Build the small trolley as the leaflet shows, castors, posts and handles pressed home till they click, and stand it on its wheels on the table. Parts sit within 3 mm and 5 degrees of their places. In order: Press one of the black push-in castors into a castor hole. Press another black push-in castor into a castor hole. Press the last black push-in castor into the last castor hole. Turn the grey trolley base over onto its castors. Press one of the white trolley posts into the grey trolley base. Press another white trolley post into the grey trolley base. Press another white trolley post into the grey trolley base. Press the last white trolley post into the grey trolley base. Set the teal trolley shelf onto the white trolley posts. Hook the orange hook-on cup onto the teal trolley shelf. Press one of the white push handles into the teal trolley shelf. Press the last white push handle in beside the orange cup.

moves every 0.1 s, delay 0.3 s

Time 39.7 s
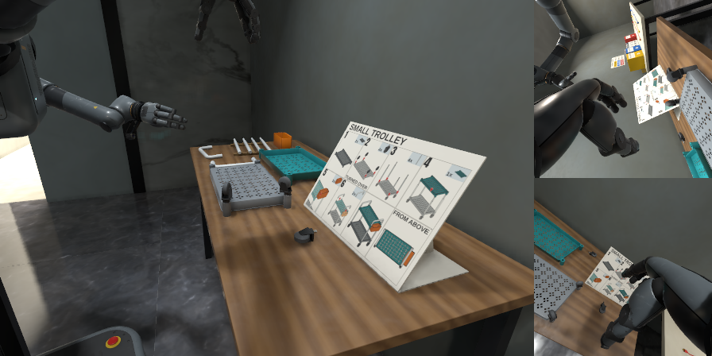C520 R478483429500600500594500533096t517487622i529606623m506607625r482607621e467463334 L429544490592531525466528590061t517492623i527415625m506414625r487460566e295509502

B500500584
B500500583
B500500582
B500500580
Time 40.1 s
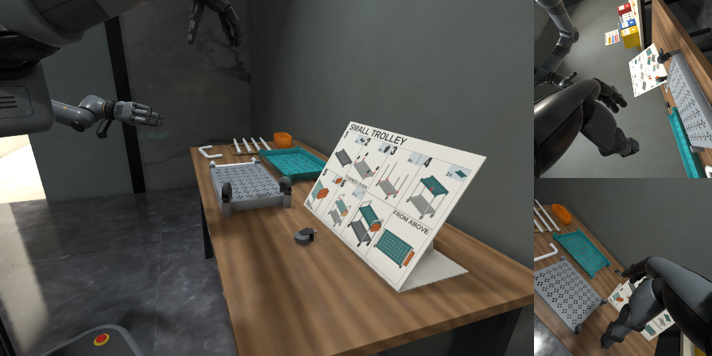C520 R465483459500600500583500555096t517487622i529606623m506607625r482607621e477463363 L401544506583531547445528578061t517492623i527415625m506414625r487460566e269509484

B500500576
B500500573
B500500569
B500500563
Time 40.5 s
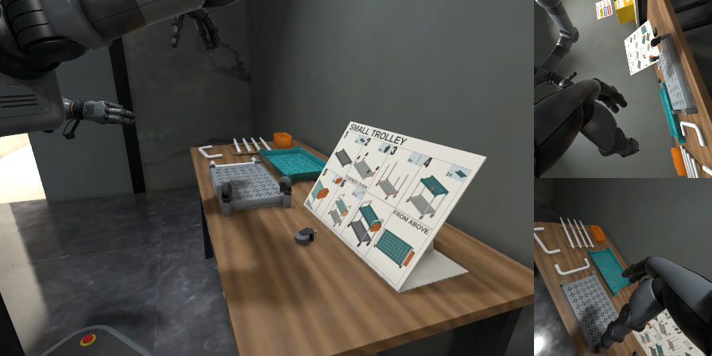C520 R445483484500600500567500574096t517487622i529606623m506607625r482607621e480463395 L372544514569531565428528563061t517492623i527415625m506414625r487460566e249509461

B500500556
R501500499 B500500549
L501499500 B500500543
B500500536
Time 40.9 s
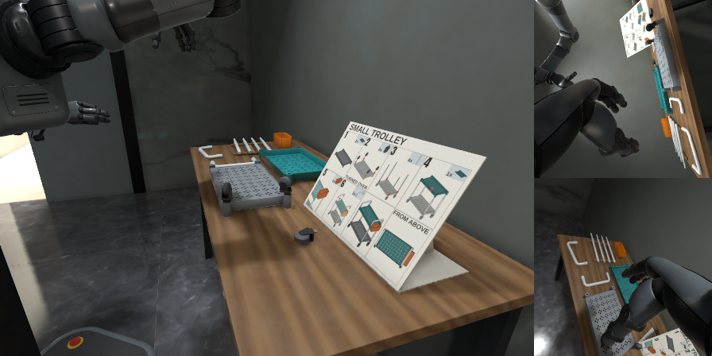C520 R424483501500600500551500586096t517487622i529606623m506607625r482607621e477463421 L347544515555531578416528547061t517492623i527415625m506414625r487460566e237509437

L501500500 B500500528
B500500520
R501500499 L501500500 B500500512
R502500499
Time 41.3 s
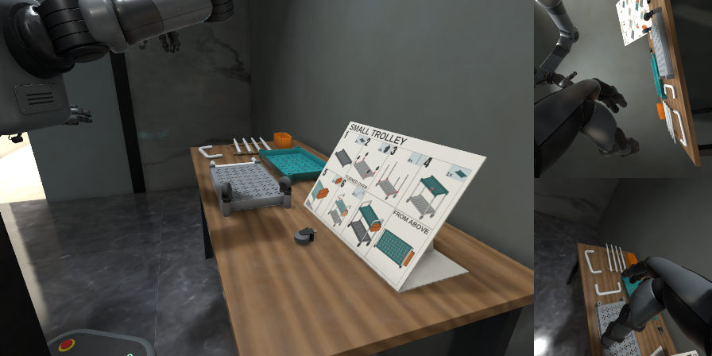C520 R410483508500600500540500591096t517487622i529606623m506607625r482607621e472463437 L332544514545531584411528536061t517492623i527415625m506414625r487460566e231509421

B505500500
B514500499
B523500500
L501502504 B532500500
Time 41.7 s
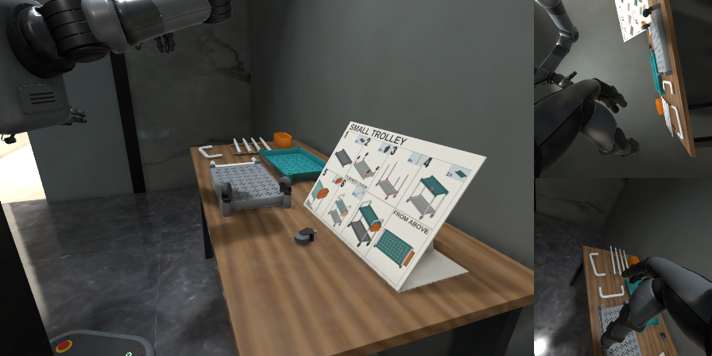C520 R407483510500600500538500593096t517487622i529606623m506607625r482607621e470463442 L328544513542531585410528534061t517492623i527415625m506414625r487460566e230509416

B540500500
B547500500
B554500500
B560500500
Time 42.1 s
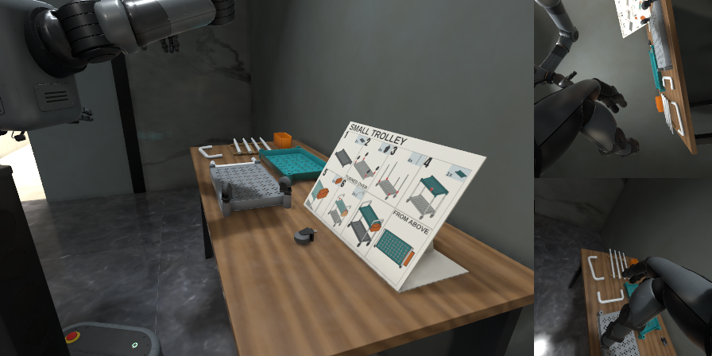C520 R408483518500600500537500593096t517487622i529606623m506607625r482607621e471463451 L329543522542531585410528534061t517492623i527415625m506414625r487460566e232509425

B564500500
B567500501
B569500501
B570500501
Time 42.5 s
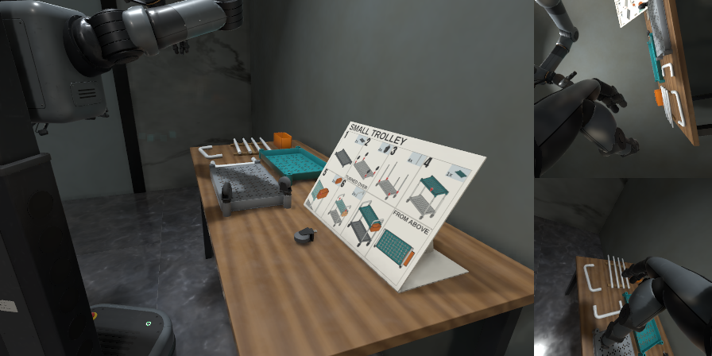C520 R411483544500600500537500593096t517487622i529606623m506607625r482607621e474463473 L333543548542531585410528534061t517492623i527415625m506414625r487460566e234509448

B569500501
B567500501
B564500501
B561500500
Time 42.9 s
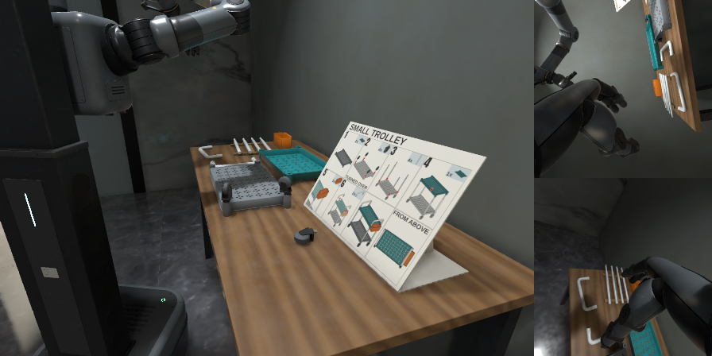C520 R415483575500600500537500593096t517487622i529606623m506607625r482607621e478463503 L336544578542531585410528533061t517492623i527415625m506414625r487460566e238509477

B555500500
B548500500
B541500501
B534500500
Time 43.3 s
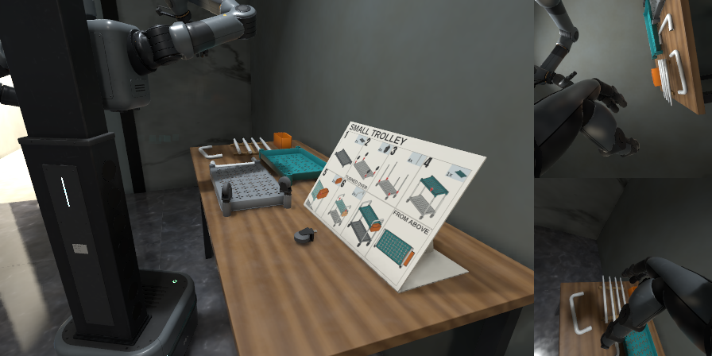C520 R418483602500600500537500593096t517487622i529606623m506607625r482607621e481463531 L340544605541531585410528533061t517492623i527415625m506414625r487460566e242509505

B525500500
B516500500
hold
B501500495
